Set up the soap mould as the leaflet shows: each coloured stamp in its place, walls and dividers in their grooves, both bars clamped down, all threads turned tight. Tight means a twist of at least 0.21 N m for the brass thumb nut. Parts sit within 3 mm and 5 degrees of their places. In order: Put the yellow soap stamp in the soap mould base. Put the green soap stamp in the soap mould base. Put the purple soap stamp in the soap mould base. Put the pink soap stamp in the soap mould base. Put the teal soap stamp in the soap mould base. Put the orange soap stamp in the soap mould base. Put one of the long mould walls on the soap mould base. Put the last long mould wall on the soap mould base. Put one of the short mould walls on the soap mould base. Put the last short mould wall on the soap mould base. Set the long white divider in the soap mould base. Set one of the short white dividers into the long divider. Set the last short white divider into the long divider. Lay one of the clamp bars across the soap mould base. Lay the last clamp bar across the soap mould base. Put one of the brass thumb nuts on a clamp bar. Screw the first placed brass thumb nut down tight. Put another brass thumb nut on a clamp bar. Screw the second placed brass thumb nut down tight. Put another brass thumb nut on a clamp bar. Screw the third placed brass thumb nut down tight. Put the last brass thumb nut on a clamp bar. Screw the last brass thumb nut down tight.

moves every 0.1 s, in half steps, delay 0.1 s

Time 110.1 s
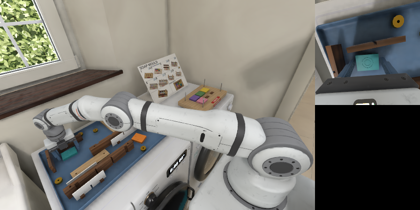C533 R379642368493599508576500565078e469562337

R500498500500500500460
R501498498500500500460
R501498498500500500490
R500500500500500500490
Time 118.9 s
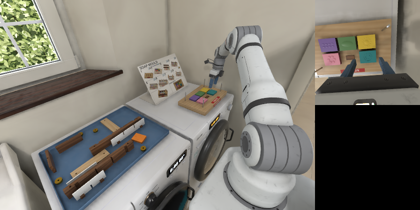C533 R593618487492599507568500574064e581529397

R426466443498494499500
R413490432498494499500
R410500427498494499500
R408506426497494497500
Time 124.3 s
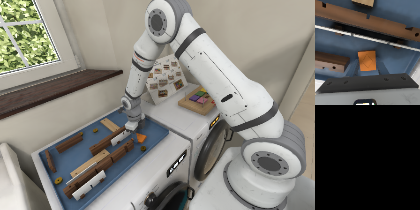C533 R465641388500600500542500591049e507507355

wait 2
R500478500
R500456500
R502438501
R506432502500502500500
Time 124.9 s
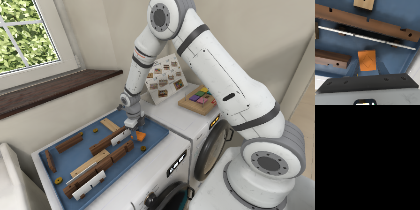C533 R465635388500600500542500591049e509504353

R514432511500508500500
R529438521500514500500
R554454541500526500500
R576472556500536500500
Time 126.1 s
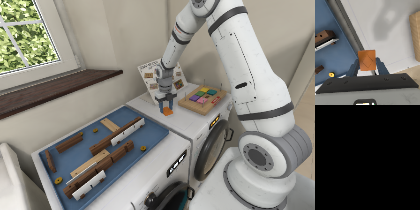C533 R507620419500600500590500543049e536494361

R597498574500546500500
R597498574501546498500
R596498572501546498500
R596500572501544498500
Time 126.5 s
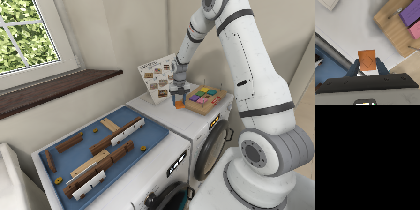C533 R527620434500600500599500513049e545497369

R597500574501546498500
R597500574501546498500
R597500574500546500500
R596500572500544500500
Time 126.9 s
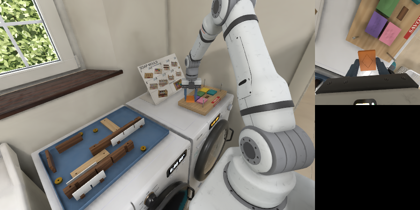C533 R547620449500600500598500480049e555501377

R597500574501544498500
R596498572501546498500
R594500571501544498500
R590506567500542500500
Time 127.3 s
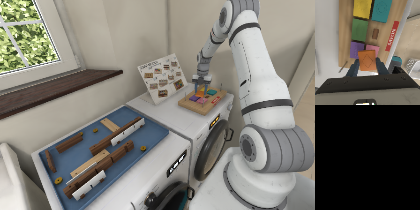C533 R567619463500600500587500451049e564509385

R573518556500534500500
R554530541501526498500
R528540523501514498500
R509542508
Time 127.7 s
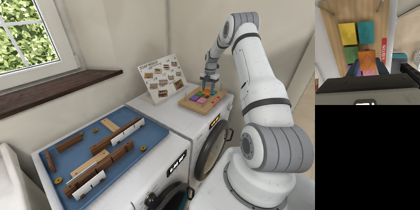C533 R581624474500600500574500433049e572519392

R500528500
hold
hold
hold
hold
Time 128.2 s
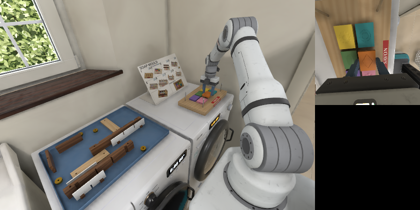C533 R581628474500600500573500432049e573523395

R500506500
R500512500
R500514500
R500512500
R500512500
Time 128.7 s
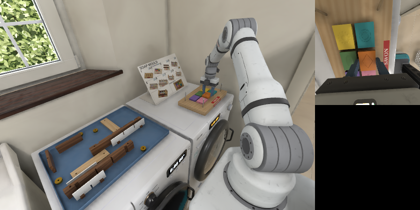C533 R581630474500600500573500432049e573524395

R500512500
hold
hold
R500506500498500499510
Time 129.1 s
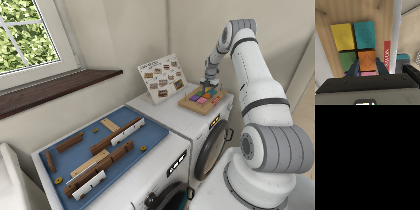C533 R581632474500600501573501432049e573524396

R500506500498500499509
hold
hold
hold
hold
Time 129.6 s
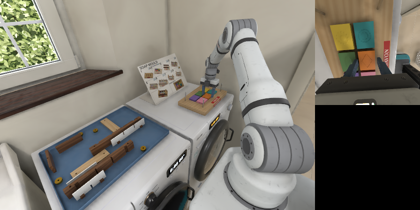C533 R581632474500600500574500432057e573524395

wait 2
R496486502
R490466497500500500470
R470450483
R445448466
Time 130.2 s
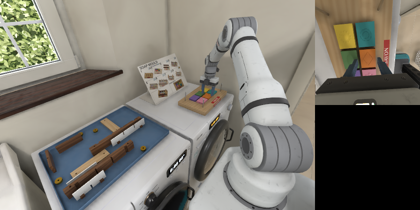C533 R580628474500600500573500432055e573522394

R418464455
R406482447
R401494441
R401494441
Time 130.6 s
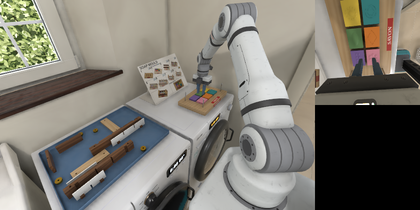C533 R563622464500600501573500432027e565512388

R398494441
R398494441
R400496442
R401496441
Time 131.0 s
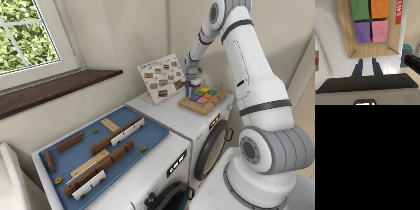C533 R543621453500600501574500432027e555505381

R400496442
R400494442
R400496442
R400496442
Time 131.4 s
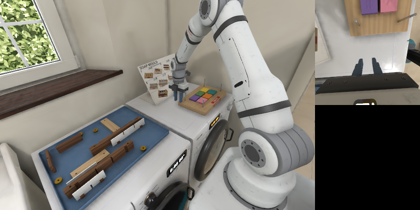C533 R522620441500600501574501432027e545501374

R400496442498500499500
R400494442
R400494442
R400496442
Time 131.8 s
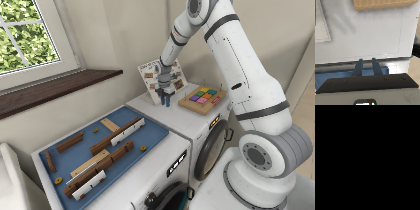C533 R501619430501600500573500432027e535499368

R400496442
R400496442
R400496442
R400496442
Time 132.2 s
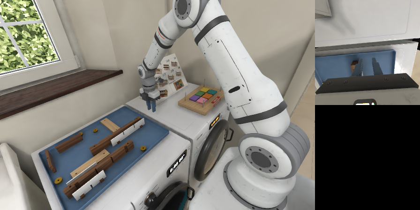C533 R481618418501600500573500432027e525500362

R400496442
R400496442
R400496442
R400496442
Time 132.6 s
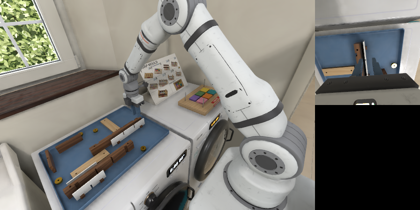C533 R460618406500600500573500432027e515502357

R402498444
R406502447
R423514456
R442526466
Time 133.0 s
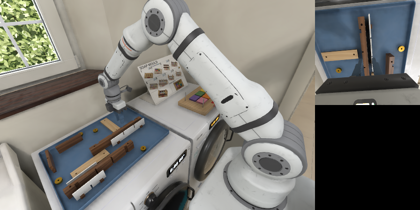C533 R441618395500600500573500432027e505506352

R468538482
R489540494
R500526500
hold
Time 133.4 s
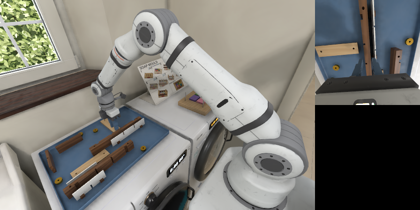C533 R435625392500600500573500432027e499512351

hold
hold
R503516500
R501532498
R501544498
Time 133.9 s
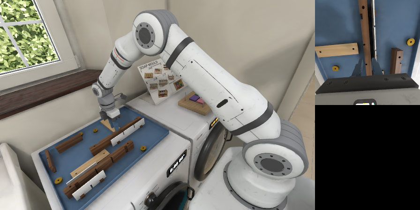C533 R435626392500600500573500432027e498513351

R500542500
R503536500
R500528500
R500516500
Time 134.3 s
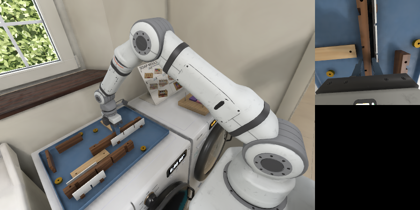C533 R435634392500600500573500432027e496517353

hold
hold
R501498498500502500473
hold
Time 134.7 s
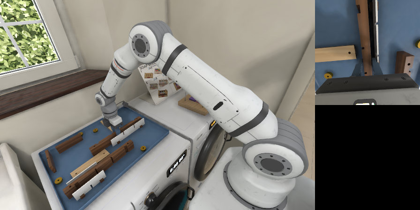C533 R435637392500600500573500432027e495518354

hold
hold
hold
hold
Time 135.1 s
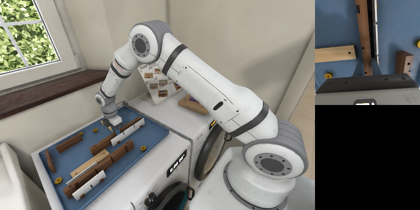C533 R435637392500600500573500431022e495518353

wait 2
R500480500
R500458500
R502436501
R506428502
R517428508
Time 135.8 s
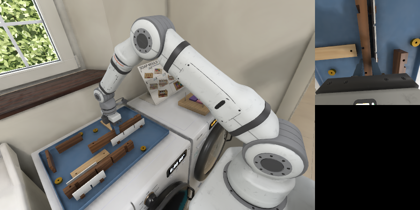C533 R435630392500600500573500431022e497514352

R530434517
R557448528
R581460540
R599474549
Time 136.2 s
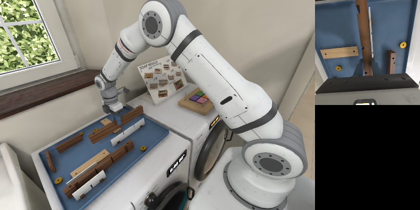C533 R441617395500600500573500432021e505506351

R607482553
R608488554
R607488553
R607488553
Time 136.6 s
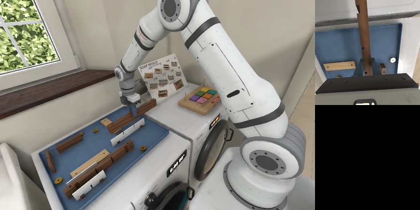C533 R462613405500600500573500432021e517499354

R607488553
R608488554
R609488552
R608486554
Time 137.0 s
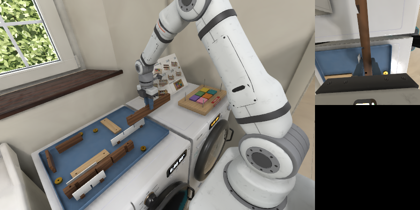C533 R484611416500600500573500432021e528495358

R607488553
R607488553
R608488554500500500500
R608486554
